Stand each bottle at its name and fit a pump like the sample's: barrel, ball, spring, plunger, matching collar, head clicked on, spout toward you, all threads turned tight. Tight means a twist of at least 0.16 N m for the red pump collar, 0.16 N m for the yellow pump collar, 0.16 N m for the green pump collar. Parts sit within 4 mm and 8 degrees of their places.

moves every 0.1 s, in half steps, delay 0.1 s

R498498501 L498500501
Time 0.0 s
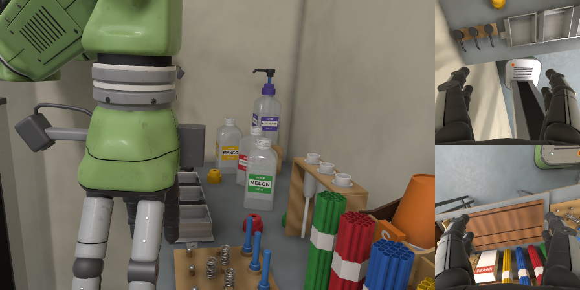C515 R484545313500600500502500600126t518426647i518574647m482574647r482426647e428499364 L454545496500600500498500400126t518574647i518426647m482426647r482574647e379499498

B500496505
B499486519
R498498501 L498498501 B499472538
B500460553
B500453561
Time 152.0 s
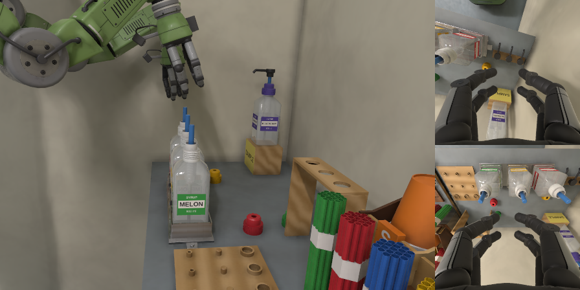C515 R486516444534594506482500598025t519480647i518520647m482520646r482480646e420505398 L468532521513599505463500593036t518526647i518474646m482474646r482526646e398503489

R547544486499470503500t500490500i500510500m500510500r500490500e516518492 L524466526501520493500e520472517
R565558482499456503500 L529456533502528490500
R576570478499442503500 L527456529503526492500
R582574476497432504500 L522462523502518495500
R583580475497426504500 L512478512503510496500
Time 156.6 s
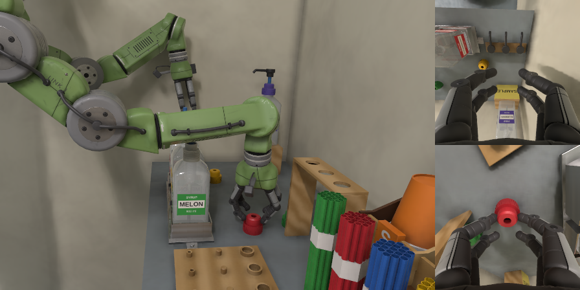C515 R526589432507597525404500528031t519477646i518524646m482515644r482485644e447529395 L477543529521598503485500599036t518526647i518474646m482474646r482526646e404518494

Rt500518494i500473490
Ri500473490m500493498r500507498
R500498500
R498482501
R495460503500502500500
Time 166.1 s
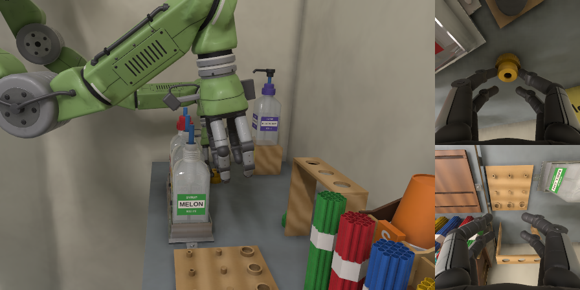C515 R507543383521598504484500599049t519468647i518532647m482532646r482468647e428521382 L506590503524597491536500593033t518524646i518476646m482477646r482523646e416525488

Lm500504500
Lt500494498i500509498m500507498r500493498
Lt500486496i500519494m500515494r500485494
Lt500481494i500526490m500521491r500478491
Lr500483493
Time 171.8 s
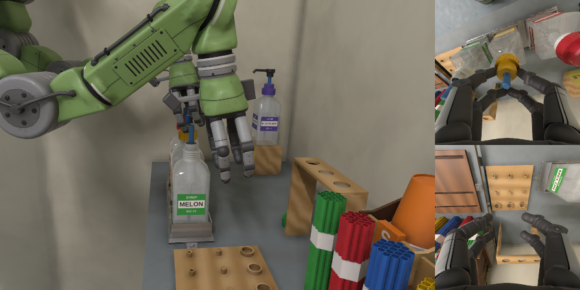C515 R507543383521598504484500599049t519468647i518532647m482532646r482468647e428521382 L487542455525597493519502598033t518523646i518474647m482492641r482508641e405520469

R509500518499506498500t500506499i500493499m500494499r500507499 L496476502t500506500i500494500m500491502r500508502
R522504536500514496500t500502500i500498500m500499500r500501500e516504510 L497458504500498500500t500509500i500492500m500481504r500519504
R530506561501524493500e519508520 L503446516500494500500t500507500i500495499m500481504r500519504
R532506584499534489500i500502500 L508444534501492502500t500503500i500499499m500485503r500515503e515454508
R529510610497546486500t500499500 L509456564501486502500r500508501e510450520
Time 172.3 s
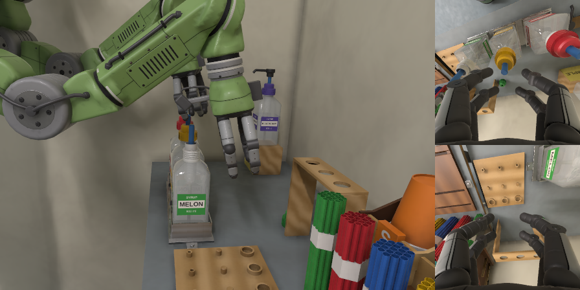C515 R514545395525597499501500600044t519470647i518530647m482530646r482470647e432523387 L488531458525597494516502599049t518532646i518467647m482473646r482527646e408512470

R529514628498558483500 L509468596501480502500m500495501r500505501e501450530
R531524627498560481500e518514536 L504488618502476504500e501468538
R536536616496556482500 L495502627502474504500
R544548599496548487500 L487514629502474504500
R550556585495540489500 L482524627504476503500
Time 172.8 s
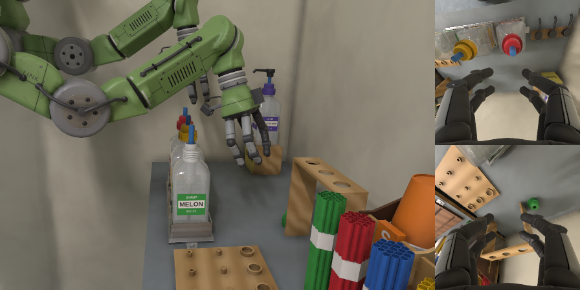C515 R524553425533592480549501587045t519469647i518530647m482530646r482470647e440524403 L488529488522597500494502600048t518532646i518468646m482468646r482532647e407505480

R556564564498524492500e549496550 L475530623504482503500e497508521
R559572549500510496500 L467536619501488502500
R561580535 L459540618
R563578525 L459538611
R555572513 L463536594503500501500
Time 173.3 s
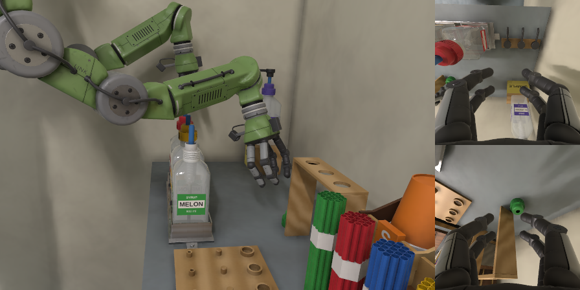C515 R540572439533591474559502581045t519469647i518531647m482530646r482470647e454520414 L480539521521598502485501599048t518532646i518468646m482468646r482532647e403510490

R543558506 L471528568
R523534498 L484516535
hold
hold
hold
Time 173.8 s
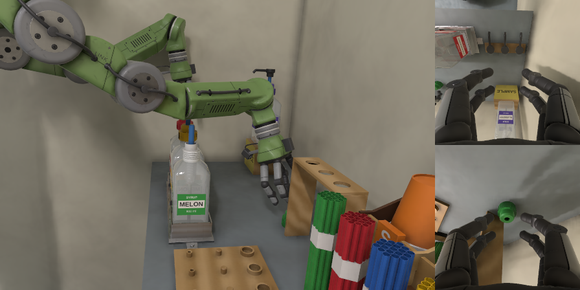C515 R546580440534591475559501581045t519469647i518531647m482530646r482470647e459516416 L476543530521598503485500599048t518532646i518468646m482468646r482532647e401512493

hold
hold
R501500497
R503498496 L499500498
hold
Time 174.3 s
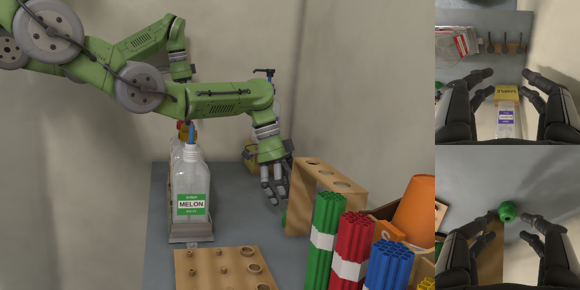C515 R547581439534591475559500581045t519469647i518531647m482530646r482470647e459516416 L476543530520598503485500599048t518532646i518468646m482468646r482532647e401512493

hold
hold
R497514499
R497528499
R496536497
R497538499t500503500i500497500m500498500r500503500
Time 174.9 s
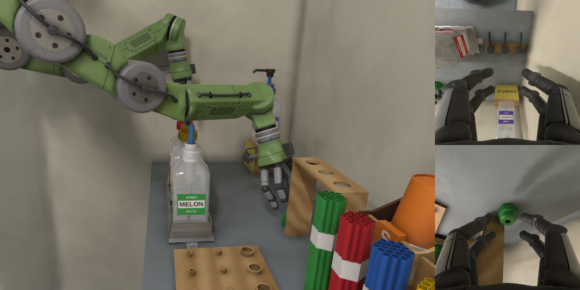C515 R547584439534591475559501581045t519469647i518531647m482530646r482470647e460515416 L476543530521598503485500599048t518532646i518468646m482468646r482532647e401512493

R496538497t500509500i500492500m500492500r500509500e509484505
R497532499t500503500i500498500m500498500r500502500e510480506
R497518499t500506498i500491498m500491498r500509498e508486503
R497504499502500499500t500503500i500498500m500498500r500502500e503494501
Rt500505500i500496500m500496500r500504500
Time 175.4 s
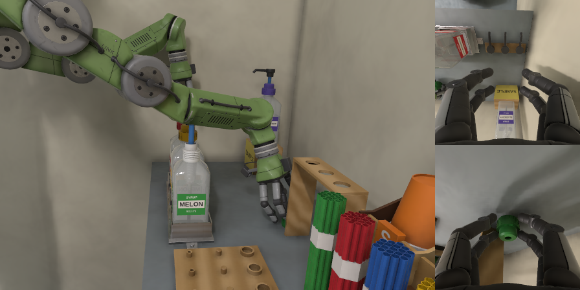C515 R547593439534591475559500581031t519477646i518523646m482525646r482476646e462513417 L476543530521598503485500599048t518532646i518468646m482468646r482532647e401512493

R496498497i500497501m500501501r500499501
Rt500502499i500497499m500497499r500504499
Rt500507497i500489496m500487496r500513496
Rt500513494i500481492m500478492r500522491
Rt500514495i500480492m500475491r500526490
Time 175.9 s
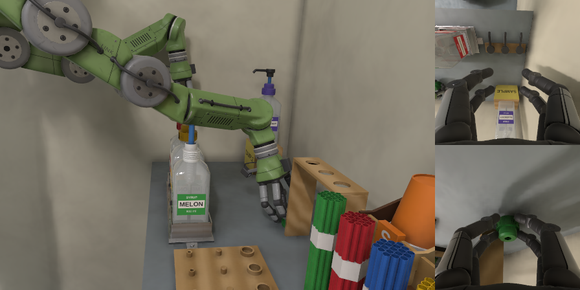C515 R547593439534591475559500581016t519484645i518516644m482524646r482476647e461513417 L476543530521598503485500599048t518532646i518468646m482468646r482532647e401512493

Rt500508497i500487495m500475490
R496496497i500495498
Rt500489505i500515507m500494500r500505500
Rm500493500
Rm500492500r500506500
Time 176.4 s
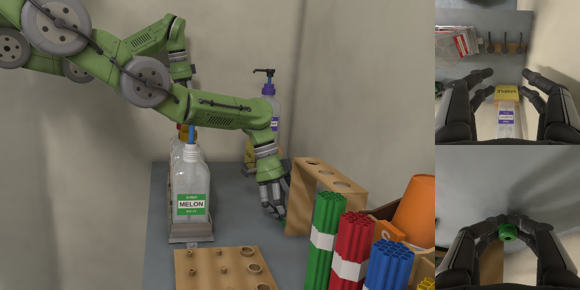C515 R547593439534591475559500581007t519487644i518510643m482524647r482477647e461513417 L476543530521598503485500599048t518532646i518468646m482468646r482532647e401512493

Rm500491499r500507499
Rm500491498r500509498
Rm500490498r500510498
Rm500489497r500511497
R495490498r500512497
R495474498m500488496
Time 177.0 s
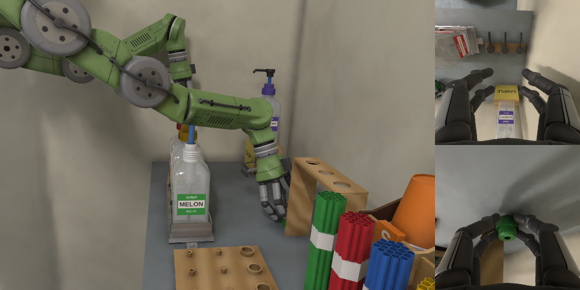C515 R546592439534591475559500581022t519481647i518519647m482523648r482476648e461514416 L476543530521598503485500599048t518532646i518468646m482468646r482532647e401512493

R489454501m500487496r500513496
R472438502m500486496r500514496
R453424505m500486495r500515495
R441414507m500485495r500516495
R431406505m500484494r500517494
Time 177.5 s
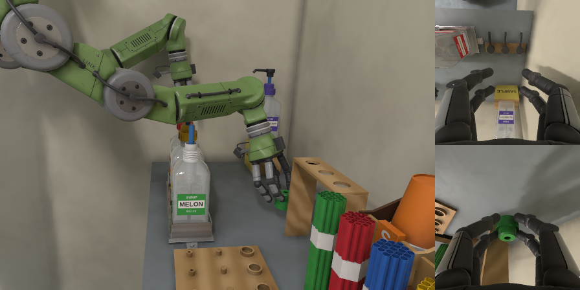C515 R538575441535591476559499581022t519481647i518519647m482523648r482476648e451521413 L476543530520598503485500599048t518532646i518468646m482468646r482532647e401512493

R426400503m500483494r500518494e459516493
R421396498498490501500m500482494r500518493e458516492
R418398491498474501500m500481493r500519493
R413400482498458501500r500520492
R412404474496444502500m500480492r500521492
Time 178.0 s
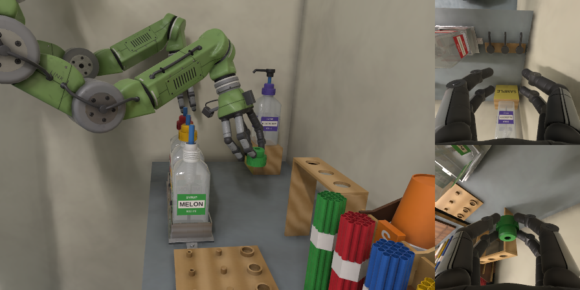C515 R517549440539590483543498590022t519481647i518519647m482524648r482476648e437526408 L476543530520598503485500599048t518532646i518468646m482468646r482532647e401511493

R411406468496440502500m500479492
R408412462498440501500m500478491r500522491
R408424458498450501500m500477491r500523491
R411444459499464503500m500476491
R420466463497480504500m500475490r500524490
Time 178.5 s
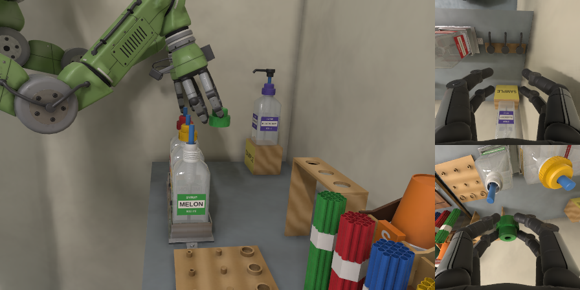C515 R493527431543590503496499600022t519481647i518519647m482524648r482477648e420522394 L476543530520598503485500599048t518532646i518468646m482468646r482532647e401511493

R431488469r500525490
R452500479m500474489r500526489
R477502489m500473489
Rm500472488r500527488e478474482
Rr500528488e483474484
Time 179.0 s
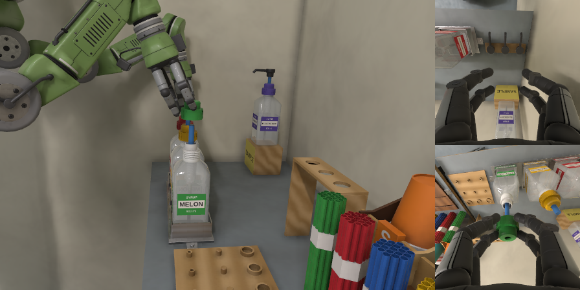C515 R483526426542591503493500600022t519481647i518519647m482524648r482477648e412521389 L476543530521598503485500599048t518532646i518468646m482468646r482532647e401511493

R499500498500500500500m500471487
Rm500470486r500529487
Rm500469486r500530487
R496508497m500469485r500531486
R496522497m500468485
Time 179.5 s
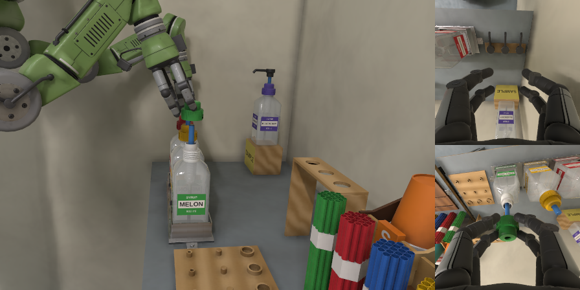C515 R483527426542591503493500600022t519481647i518519647m482524648r482477648e411521388 L476543530521598503485500599048t518532646i518468646m482468646r482532647e401512493

R497536499m500467484r500532485e488518490
R499544498m500466484r500533485e482518486
R497548499m500466483r500533484
R497546499m500465483r500534484
R499536498m500464482r500535483
